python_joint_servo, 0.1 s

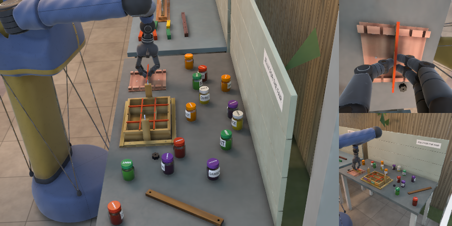R joints 101 4 -113 117 -65 5 5, 501 128 54, -9 -4 -99, -96 -27 10, 1, tips 0 -14 176, 15 10 177, -15 10 178. Torso joints 695. Base. Camera 1214 -1734 1185, -25 78 -58, 96 27 -6
arm.servo_j([1.758, 0.064, -1.979, 2.036, -1.136, 0.096, 0.085])
arm.gripper.move(0.001)
arm.move_thumb(0.000, -0.014, 0.176)
arm.move_index(0.015, 0.010, 0.177)
arm.move_middle(-0.015, 0.010, 0.178)
torso.move(0.695)
base.move(0.000, 0.000, 0.000)

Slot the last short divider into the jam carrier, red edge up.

arm.gripper.move(0.000)
arm.move_thumb(0.000, 0.002, 0.168)
arm.move_index(0.015, -0.002, 0.172)
arm.move_middle(-0.015, -0.007, 0.171)
